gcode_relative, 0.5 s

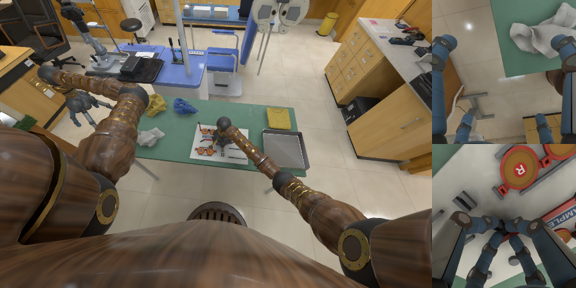R 615 50 35, 12 2 -99, 98 17 12, 34, tips 0 -27 179, 16 0 179, 0 27 179, -16 0 179. L 551 804 262, 0 0 -100, 59 -81 0, 195, tips 0 110 179, 110 0 179, 0 -110 179, -110 0 179. Camera 103 14 947, 48 7 -87, 15 -99 0

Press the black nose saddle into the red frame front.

T1 G91 G1 X0.2 Y-0.2 Z10.5 A0.0 B0.0 C0.0 S34.8
T1 M100 (index) -4.2 -1.1 -1.7
T1 M100 (ring) 4.2 -1.4 -1.7
